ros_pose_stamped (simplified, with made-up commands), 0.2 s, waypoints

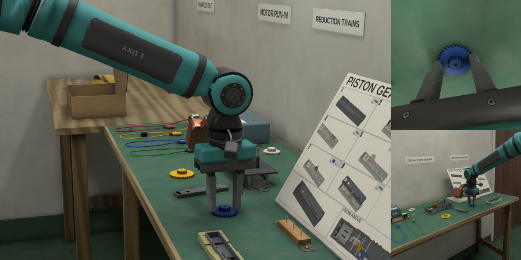R 135 -583 20, 0 0 -100, -17 98 -1, 40. Base. Camera -932 -384 439, 96 -13 -24, -13 -99 0
pose: {position: {x: 0.1350, y: -0.5832, z: 0.0203}, orientation: {x: -0.088, y: 0.996, z: -0.002, w: 0.001}}
gripper: {position: 0.0400}
base: {forward: 0.0000, left: 0.0000, turn_left: 0.000}

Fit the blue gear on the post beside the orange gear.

pose: {position: {x: 0.1351, y: -0.5835, z: 0.0204}, orientation: {x: -0.088, y: 0.996, z: -0.003, w: 0.001}}
gripper: {position: 0.0110}
base: {forward: 0.0007, left: -0.0004, turn_left: 0.001}
